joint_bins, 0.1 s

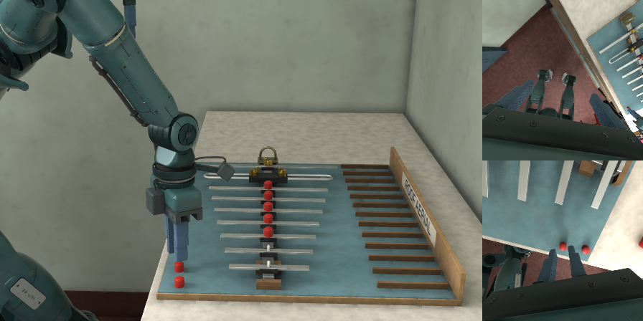R joints 27 120 -81 123 -90 35 18, 162 -508 53, 0 0 -100, -22 -98 0, 23. L joints 110 14 -81 101 -68 99 -90, 352 -10 337, 0 0 -100, 0 -100 0, 110. Torso joints 387. Base. Camera -374 -1314 564, 60 72 -34, 77 -64 0

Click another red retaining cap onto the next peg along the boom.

128 127 127 127 127 127 129 52 128 128 128 128 128 128 128 255 128 128 128 128
